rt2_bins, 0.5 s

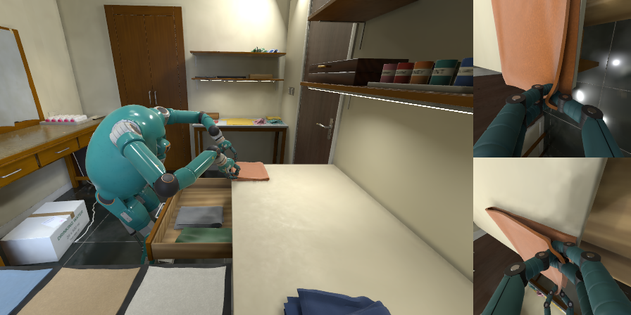R 568 -82 827, 50 46 -73, -83 0 -56, 0, tips 0 -1 143, 12 7 148, -12 -3 143. L 562 148 825, 56 -8 -82, -83 1 -56, 0, tips 0 6 145, 12 -4 147, -12 -3 146. Base. Camera 527 -1171 1347, 4 93 -36, 100 -3 1

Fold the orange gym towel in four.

0 128 127 133 128 128 128 185 128 91 140 128 159 137 128 158 135 128 128 129 128 128 128 186 128 162 140 128 95 137 128 97 136 128 128 128
